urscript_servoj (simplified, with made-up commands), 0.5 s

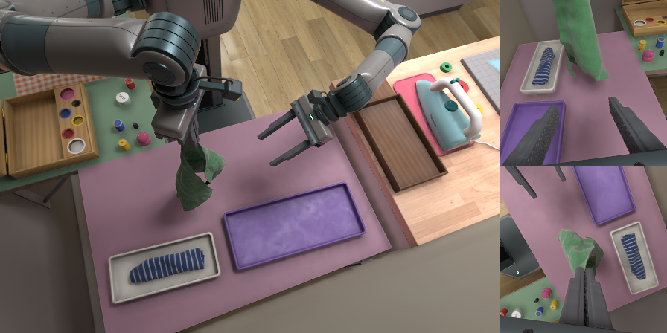R joints 124 28 -96 83 -61 103 3, 604 -150 443, 0 0 -100, 81 -58 0, 2. L joints 82 44 -75 106 -68 57 146, 599 48 249, 2 -77 -64, -100 -3 0, 76. Torso joints 679. Base. Camera 896 -167 1019, -32 18 -93, 35 94 6
right: servoj([2.1607, 0.4814, -1.6683, 1.4559, -1.0729, 1.8012, 0.0580])
right: rq_move(251)
left: servoj([1.4308, 0.7745, -1.3067, 1.8453, -1.1787, 0.9912, 2.5530])
left: rq_move(105)
set_torso([0.679])
set_base([0.000, 0.000, 0.0000])

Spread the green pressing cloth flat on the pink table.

right: rq_move(250)
set_base([0.000, 0.000, 0.0003])
